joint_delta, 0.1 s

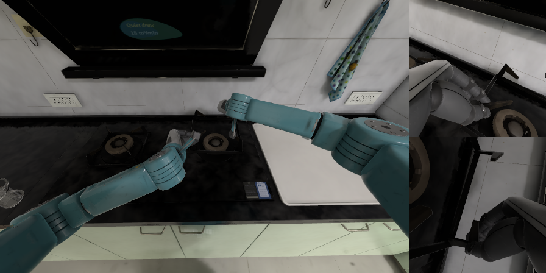R joints 90 20 -88 77 25 -60 12, 718 -124 145, 54 -54 -65, 71 71 0, 0, tips 16 39 125, 24 54 126, 7 54 126. L joints 52 24 -62 120 -7 -89 130, 555 40 145, 58 -58 -58, -71 -71 0, 0, tips 15 -39 125, 24 -54 126, 6 -55 125. Torso joints 257. Base. Head 0 43. Camera 172 0 517, 73 0 -68, 0 -100 0

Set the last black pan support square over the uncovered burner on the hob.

R500500500502500498501501t500513496i499494498m499493497 L500500500501500500500501t503487496i498508497m500504497 B500500500
